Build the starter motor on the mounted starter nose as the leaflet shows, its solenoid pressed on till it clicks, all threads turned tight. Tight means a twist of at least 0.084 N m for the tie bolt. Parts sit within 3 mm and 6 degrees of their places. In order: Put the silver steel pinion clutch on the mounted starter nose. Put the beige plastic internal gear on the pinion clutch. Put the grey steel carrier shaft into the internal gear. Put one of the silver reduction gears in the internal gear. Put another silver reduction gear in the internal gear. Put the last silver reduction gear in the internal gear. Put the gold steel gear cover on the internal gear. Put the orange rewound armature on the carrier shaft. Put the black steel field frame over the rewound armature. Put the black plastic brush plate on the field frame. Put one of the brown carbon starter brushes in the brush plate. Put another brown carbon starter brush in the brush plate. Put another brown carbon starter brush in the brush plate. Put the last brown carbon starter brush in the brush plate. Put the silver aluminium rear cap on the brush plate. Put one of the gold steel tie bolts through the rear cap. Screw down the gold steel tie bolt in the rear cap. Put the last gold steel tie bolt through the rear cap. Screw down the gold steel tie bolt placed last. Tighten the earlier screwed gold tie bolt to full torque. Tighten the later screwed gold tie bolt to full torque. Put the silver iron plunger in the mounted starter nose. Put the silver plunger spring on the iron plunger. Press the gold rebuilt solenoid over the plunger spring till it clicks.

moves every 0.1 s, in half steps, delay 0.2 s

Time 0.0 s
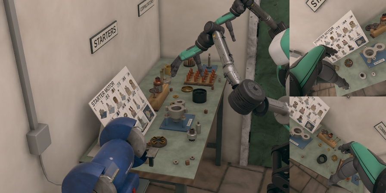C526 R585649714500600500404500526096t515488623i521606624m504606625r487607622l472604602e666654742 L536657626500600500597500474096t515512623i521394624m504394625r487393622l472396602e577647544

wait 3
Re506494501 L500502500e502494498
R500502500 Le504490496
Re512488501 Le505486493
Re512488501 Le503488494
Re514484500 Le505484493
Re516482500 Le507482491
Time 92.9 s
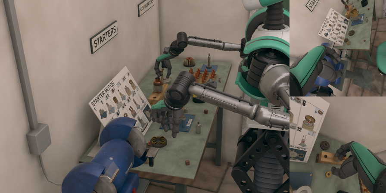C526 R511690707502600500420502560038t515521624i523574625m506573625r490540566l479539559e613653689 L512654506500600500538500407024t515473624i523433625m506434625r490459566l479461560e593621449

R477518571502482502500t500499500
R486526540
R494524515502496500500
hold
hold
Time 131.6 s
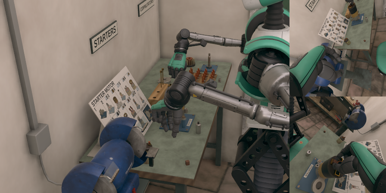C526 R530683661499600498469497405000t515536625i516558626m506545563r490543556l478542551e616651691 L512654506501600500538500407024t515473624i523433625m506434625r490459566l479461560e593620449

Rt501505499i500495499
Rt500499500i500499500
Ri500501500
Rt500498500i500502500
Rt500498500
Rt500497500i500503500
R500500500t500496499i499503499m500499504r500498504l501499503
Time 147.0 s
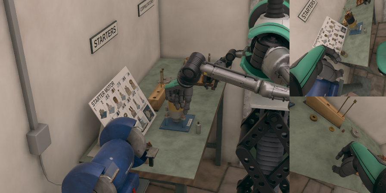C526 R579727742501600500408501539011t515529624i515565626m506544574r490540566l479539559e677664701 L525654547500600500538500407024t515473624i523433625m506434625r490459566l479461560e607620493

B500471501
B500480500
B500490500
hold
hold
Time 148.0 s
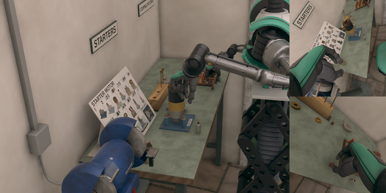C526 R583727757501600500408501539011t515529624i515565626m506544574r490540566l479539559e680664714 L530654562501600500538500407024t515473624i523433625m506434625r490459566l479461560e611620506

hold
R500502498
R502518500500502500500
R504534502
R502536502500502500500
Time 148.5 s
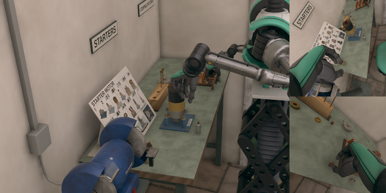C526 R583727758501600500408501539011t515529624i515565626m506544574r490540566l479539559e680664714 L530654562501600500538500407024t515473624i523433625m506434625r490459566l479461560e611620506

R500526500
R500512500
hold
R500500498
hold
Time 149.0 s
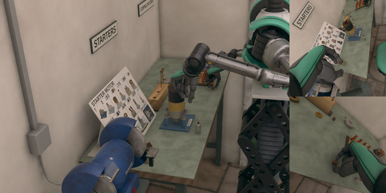C526 R583734758501600500409501541011t515529624i515565626m506544574r490540566l479539559e679666713 L530654562501600500538500407024t515473624i523433625m506434625r490459566l479461560e611620506

R500500500t500503500i500497500
R500500502t500505500i500495500
R500500504i500494500
R500500502500498500500t500505500i500494500
Rt501504500i501494500
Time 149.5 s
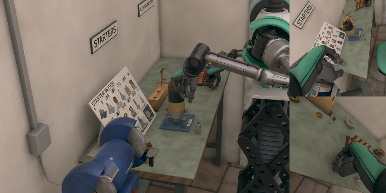C526 R584734758501600500409501541006t515532624i515562626m506544574r490540566l479539559e679666713 L530654562501600500538500407024t515473624i523433625m506434625r490459566l479461560e611620506

Rt500504500
Rt501503499i501495498
R500496500t501507497i501491496m500500497r500500497l500501498
R498476500t501508497l501500497
R492450499t501510497i501491497r500500497
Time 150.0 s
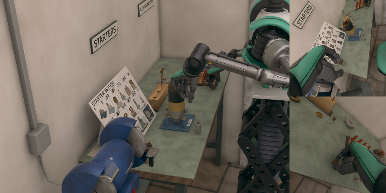C526 R584734758501600500408501540002t515534625i516558626m506544574r490540566l479539559e679666713 L530654562501600500538500407024t515473624i523433625m506434625r490459566l479461560e611620506

R475430493m501500497r500500497l501501497
R456420485r500500497l501500498
R437420477500498500500m500500497l500500498
R425426472m500500497r500500497l500500498
R420434466
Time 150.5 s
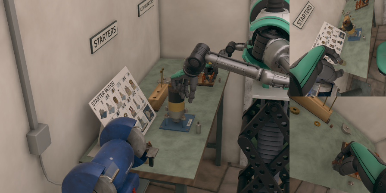C526 R577719756501600500408501540001t515535624i516557625m507544569r490540561l479539555e676665717 L530654562500600500538500407024t515473624i523433625m506434625r490459566l479461560e611620506

R419438460500498500500m500500497r500501497l500501498
R419442454500496500500
R420446450m500500497
R422448444498498500500r499501499l500501499
R425450438
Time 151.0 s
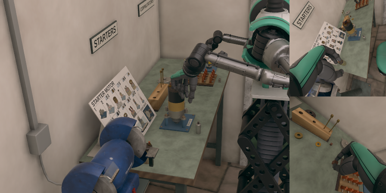C526 R556702746501600500407501538001t515535624i516557625m506544565r490541557l479540552e659669727 L530654563500600500538500407024t515473624i523433625m506434625r490459566l479461560e611620506

R430452431500496500500m500501499
R436454426m500501499r500501499l500501499
R441456420500496502500
R446458413
R454462408498498502500
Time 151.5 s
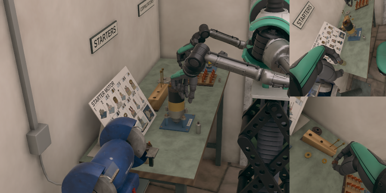C526 R537689728501600500407501536002t515535624i516557625m507545563r490542556l478542551e636672729 L530654563501600500538500407024t515473624i523433625m506434625r490459566l479461560e611620506

R462464406498496500500
R471466401
R477468398500496500500
R485472397
R493474394
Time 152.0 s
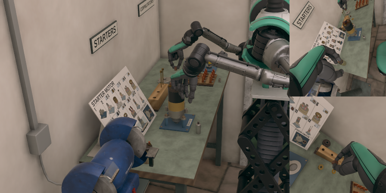C526 R527680703501600500406501534002t515535624i516557625m507545563r490542556l478542551e616674721 L530654563501600500538500407024t515473624i523433625m506434625r490459566l479461560e611620506

R499478394498498500500
R503482397498496500500
R506490409
R508500425500498500500
R507514455
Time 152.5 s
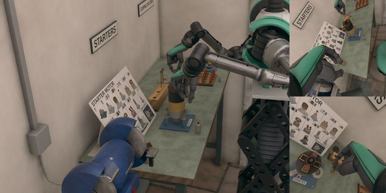C526 R526674675500600500405500531002t515535624i516557625m507545563r490542556l478542551e603675709 L530654562501600500538500407024t515473624i523433625m506434625r490459566l479461560e611620506

R504522481
R502518496
hold
hold
hold
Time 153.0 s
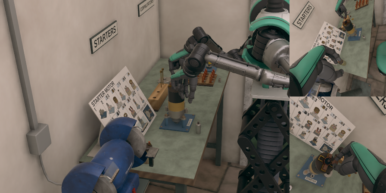C526 R527677667500600500405500531002t515535624i516557625m507545563r490542556l478542551e603677706 L530654563501600500538500407024t515473624i523433625m506434625r490459566l479461560e611620506

R500514504
R501528506502500500500
R501530506
R500524502
R500514500
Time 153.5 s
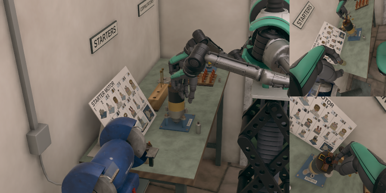C526 R527682668501600501405500531002t515535624i516557625m507545563r490542556l478542551e606678707 L530654562501600500538500407024t515473624i523433625m506434625r490459566l479461560e611620506

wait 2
Rt501507498i501493498r500501500
Rt500502499i500498499r500501500
Rt500499500i500501500r500499500
Rt500499500i500501500r500499500
Rt500498500i500502500
Rt500498500i499502500
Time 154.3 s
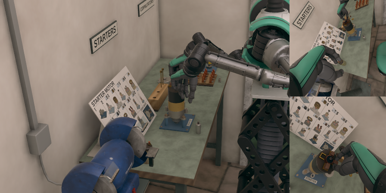C526 R527684668500600501405500531004t515533624i516559626m507545563r490542556l478542551e607678707 L530654562501600500538500407024t515473624i523433625m506434625r490459566l479461560e611620506

Rt500497500i499503500
Rt500499500i499503500m500500502r500499502l500499501
Rm500498506r500499506l501497503
Rm500499504l500499504
Ri500501500m500499507l500499503
Rr500500502l500499506
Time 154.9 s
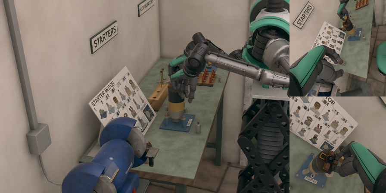C526 R527684668500600501405500531007t515531624i515562626m507544567r490541561l478540553e607678707 L530654562501600500538500407024t515473624i523433625m506434625r490459566l479461560e611620506

Rm499500505r500500502
Rr500500502
Rm500500502r500500502
R500496500t501497500i500502500r500500502
R500480502
R501462508t500498500m500500501
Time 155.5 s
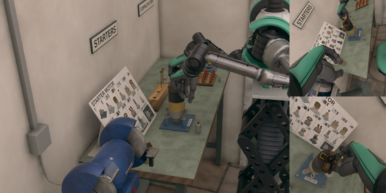C526 R527684668500600501405500531008t515531624i515563626m506543573r490541564l478539559e607678707 L530654562501600500538500407024t515473624i523433625m506434625r490459566l479461560e611620506

R499458532500502500500
R496466561500504500500
R497480589500506500500l501500500
R497490605500506500500
R498500611500508500500e536490552
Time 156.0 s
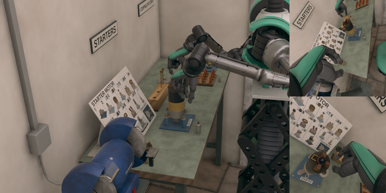C526 R526675677500600501405500533011t515528624i515565626m507543574r490541565l478539559e606676711 L530654562501600500538500407024t515473624i523433625m506434625r490459566l479461560e611620506

R498508611500508500500
R498514609500508500500
R495518607500508500500
R495526607500506500500
R497532607500506500500
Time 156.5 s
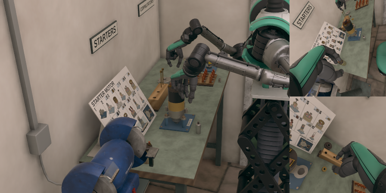C526 R526677706501600500408500539011t515528624i515565626m507543574r490541565l479539559e616673723 L530654563501600500538500407024t515473624i523433625m506434625r490459566l479461560e611621506

R499538605500508500500
R499542601502508500500
R496550597502506500500
R496558591500506502500
R497566585500506502500
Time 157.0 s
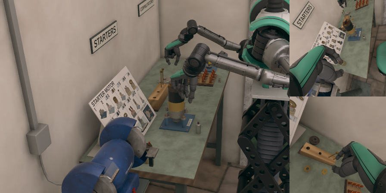C526 R525686733501600500410501544011t515528624i515565626m507543574r490541565l479539559e625671729 L530654563501600500538500407024t515473624i523433625m506434625r490459566l479461560e611621506

R498576579500506500500
R499584568
R498592555502504502500
R498598538
R498596522
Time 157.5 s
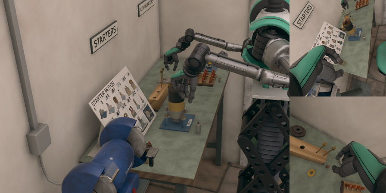C526 R524706754501600499412502548011t515528624i515565626m507543574r490541565l479539559e628672729 L530654563501600500538500407024t515473624i523433625m506434625r490459566l479461560e611621506

R499580510
R500556500
R500528498500502500500
R500510498
hold
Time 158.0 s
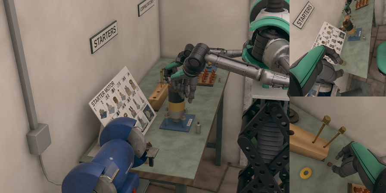C526 R524726759501600500413501549011t515528624i515565626m507543574r490541565l479539559e627674726 L530654563501600500538500407024t515473624i523433625m506434625r490459566l479461560e611621506

hold
R498518500500502500500
R498536500500506500500
R500538500
R500526500
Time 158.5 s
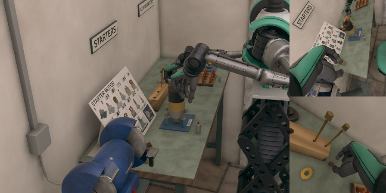C526 R524729759501600500414501551011t515528624i515565626m507543574r490541565l479539559e626675725 L530654562501600500538500407024t515473624i523433625m506434625r490459566l479461560e611620506

R500514500
R500504500
hold
hold
Rt500505500i500494500
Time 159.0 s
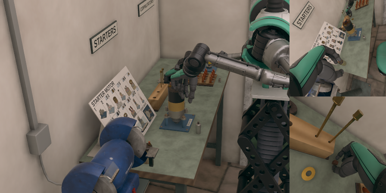C526 R524734759501600500415501552011t515528624i515565626m507543574r490541565l479539559e626675724 L530654562501600500538500407024t515473624i523433625m506434625r490459566l479461560e611620506

hold
Ri500494500
Rt500504500i501494500
Rt500504500i501494500
Rt501500500i500497499
R500496502t501504499i501494498m500500499
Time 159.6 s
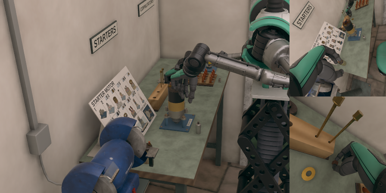C526 R524734759501600500415501552003t515533624i516558626m506543574r490541565l479539559e626675724 L530654562501600500538500407024t515473624i523433625m506434625r490459566l479461560e611620506

R500474502t501509497i502491496m500500497r500500497l500500498
R500446500l501500497
R500418500t500510497i501491497m500500497
R500398498m500500497r500500497l501501497
R499390490m500500497
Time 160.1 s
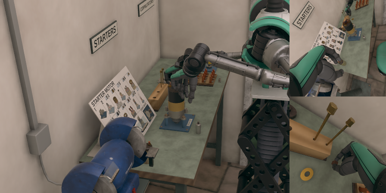C526 R524727759501600500415501552001t515534624i517556625m506543572r490541563l479539557e627674726 L530654563501600500538500407024t515473624i523433625m506434625r490459566l479461560e611621506

R499394476500498500500m500500497r500500497l500500498
R501406452500496500500m500500497r500500497l500500498e498488514
R500420426500496498500
R500436409500494498500t502509497m500500497r500501497l500501498
R499444401500492500500
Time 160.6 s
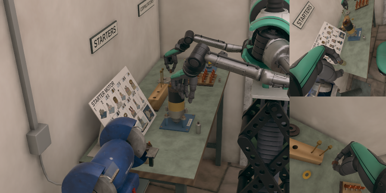C526 R524700752500600500414500551001t515534624i516556626m507544567r490541559l479539554e627671730 L530654563501600500538500407024t515473624i523433625m506434625r490459566l479461560e611620506

R499450396498492500500m500500497
R496456392498494498500t501509498m500501498r499501499l500501499
R498462392500494498500
R498464392500492500500
R498468392498492500500
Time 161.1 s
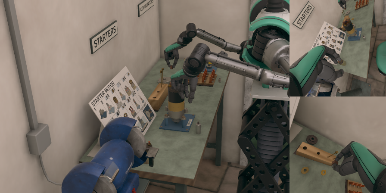C526 R524686725501600500411500546002t515534624i516556626m507544564r490542557l479541552e621674725 L530654562501600500538500407024t515473624i523433625m506434625r490459566l479461560e611620506

R498468392498492498500
R500472389500492498500
R500474387500492500500
R498478388500492500500
R498480390498492500500
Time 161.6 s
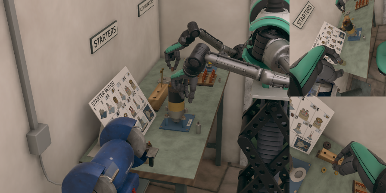C526 R523678696501600501408500539002t515534624i516557626m507545564r490542556l478541551e610676715 L530654563501600500538500407024t515473624i523433625m506434625r490459566l479461560e611620506

R500482387498492500500e451494455
R500486389500494500500e447480472
R499494400500494500500e446472488
R499502416498494498500e455470497
R500516448498496498500e475480507
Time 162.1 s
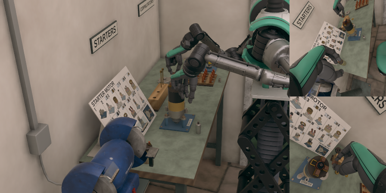C526 R523674666500600501406500534002t515534624i516557626m507545564r490542556l478541551e596672706 L530654562501600500538500407024t515473624i523433625m506434625r490459566l479461560e611620506

R501524476e497492508
R501522494
hold
hold
hold
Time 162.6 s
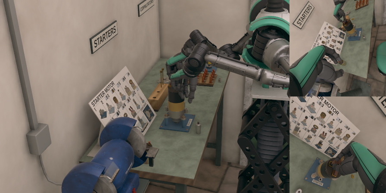C526 R523678656501600501405500532002t515534624i516557626m507545564r490542556l478541551e594670707 L530654563501600500538500407024t515473624i523433625m506434625r490459566l479461560e611620506

R500512502502502502500
R500526504
R500528502502502502500
R500522500
R500512500
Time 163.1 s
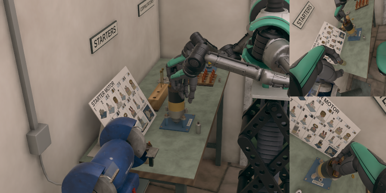C526 R523681657500600502405499533002t515534624i516557626m507545564r490542556l478541551e595671708 L530654562501600500538500407024t515473624i523433625m506434625r490459566l479461560e611620506

hold
hold
R500478500
R500456504
R504442516
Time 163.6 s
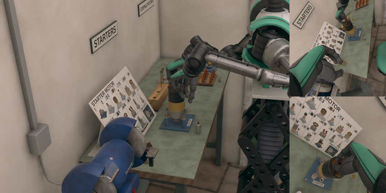C526 R523683657500600502406499533002t515534624i516557626m507545564r490542556l478541551e596671707 L530654562501600500538500407024t515473624i523433625m506434625r490459566l479461560e611620506

R509444531
R517464561
R521490584
R524520594498500498500e562504568
R524540590
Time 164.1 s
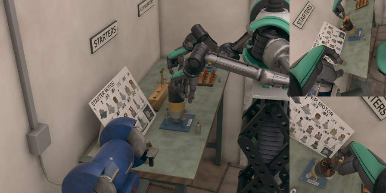C526 R525671666499600502406499533002t515534624i516557626m507545564r490542556l478541551e597669714 L530654562501600500538500407024t515473624i523433625m506434625r490459566l479461560e611620506

R521558582
R518570573
R517580561
R514588551
R511592543
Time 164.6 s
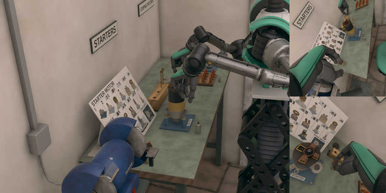C526 R531685688500600501405500533002t515534624i516557626m507545564r490542556l478541551e619670728 L530654563501600500538500407024t515473624i523433625m506434625r490459566l479461560e611621506

R510596535
R507600525
R506602519e530502499
R503596512500500500500
R503588508
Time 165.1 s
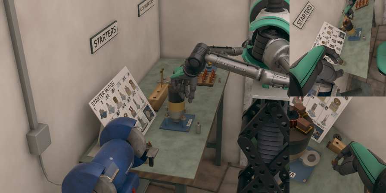C526 R534711698500600501405500533002t515534624i516557626m507545564r490542556l478541551e632671731 L530654563501600500538500407024t515473624i523433625m506434625r490459566l479461560e611620506

R502572502
R500550502
R500526500
hold
hold
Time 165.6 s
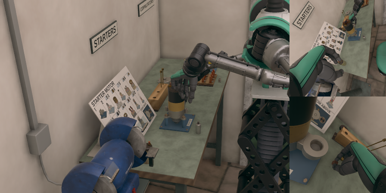C526 R534730699501600501405500532002t515534624i516557626m507545564r490542556l478541551e634673728 L530654562501600500538500407024t515473624i523433625m506434625r490459566l479461560e611620506

hold
hold
R500510500
R500520500
R500522500
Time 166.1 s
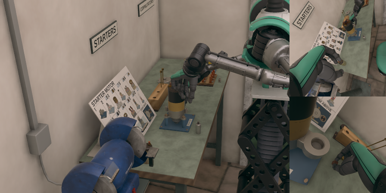C526 R534731699500600501405500532002t515534624i516557626m507545564r490542556l478541551e634673727 L530654562501600500538500407024t515473624i523433625m506434625r490459566l479461560e611620506

R500516500
R500512500
R500510500
hold
hold
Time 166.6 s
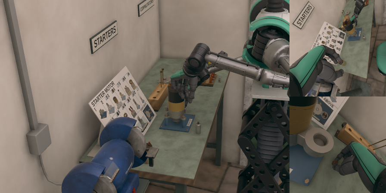C526 R534735699500600501405500532002t515534624i516556626m507545564r490542556l478541551e635674726 L530654562500600500538500407024t515473624i523433625m506434625r490459566l479461560e611620506

hold
R500502500t501505499i501496499
R500500500t500501500i500501500
R500498500t500499500
Rt500498500i500501500
Rt500498500i499502500
Rt500497500i499503500
Rt500495500i499507500m500500502r500499502l500499502
Rt500497500m500497504r500498506l500498505
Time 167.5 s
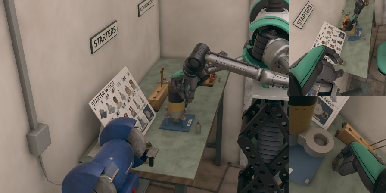C526 R534735699500600501405500532005t515531625i516559626m507545564r490542556l478541551e635674726 L530654562501600500538500407024t515473624i523433625m506434625r490459566l479461560e611620506

R500490500m500499507
R500472500m500500504
R500460502m500500502r500500502l501500502
R500454500m500500502r500500502
R500468500r500500502l501500502
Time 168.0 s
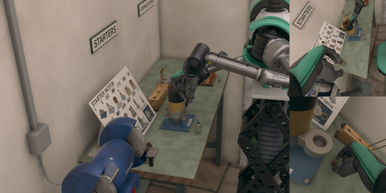C526 R534731699500600501405500533012t515528625i515565626m507544569r490540562l478539556e635673727 L530654562501600500538500407024t515473624i523433625m506434625r490459566l479461560e611620506

R500492500m499500502r500500502
R500506502m499500502r500500502l500500502
R500506500m500500502
Rm500500502r500500501
Rm500501502
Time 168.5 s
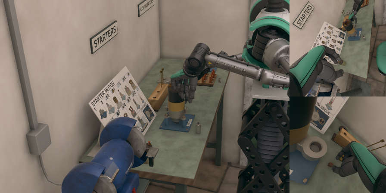C526 R534727699500600501405500533011t515528625i515565626m506543572r490540565l479539559e634673728 L530654562501600500538500407024t515473624i523433625m506434625r490459566l479461560e611620506

hold
R502510500
R504528500500496498500e500498504
R504538500500494498500
R500532502
R500520500
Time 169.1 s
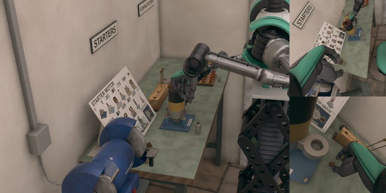C526 R535731699501600501405501531012t515528625i515565626m506544574r490540566l478539560e634673728 L530654562501600500538500407024t515473624i523433625m506434625r490459566l479461560e611621506

hold
hold
hold
R500500500t501506500i501493500
hold
Rt500506500i501493500
